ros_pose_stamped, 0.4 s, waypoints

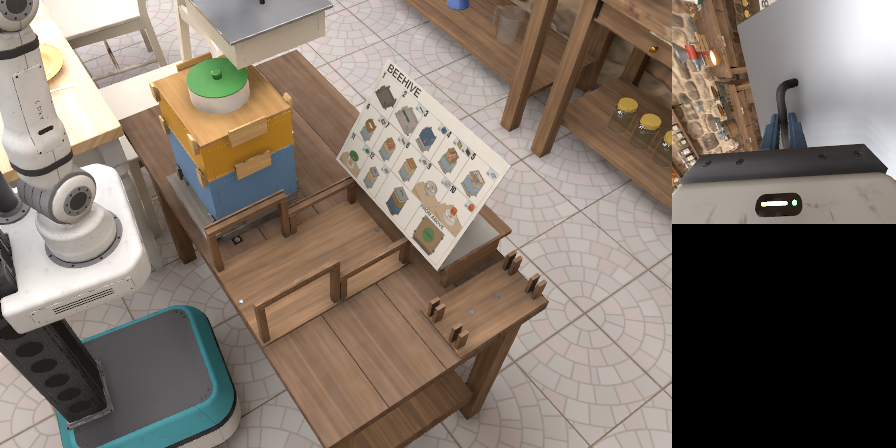R 578 251 544, 69 11 -72, -71 -10 -69, 12. Base. Camera 226 -966 1288, 25 56 -79, 91 -42 0
pose: {position: {x: 0.5784, y: 0.2515, z: 0.5439}, orientation: {x: -0.703, y: 0.605, z: -0.241, w: 0.286}}
gripper: {position: 0.0117}
base: {forward: 0.0000, left: 0.0000, turn_left: 0.000}

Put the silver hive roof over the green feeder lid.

pose: {position: {x: 0.4443, y: 0.1528, z: 0.5413}, orientation: {x: -0.700, y: 0.605, z: -0.244, w: 0.290}}
gripper: {position: 0.0004}
base: {forward: 0.0001, left: 0.0000, turn_left: 0.001}
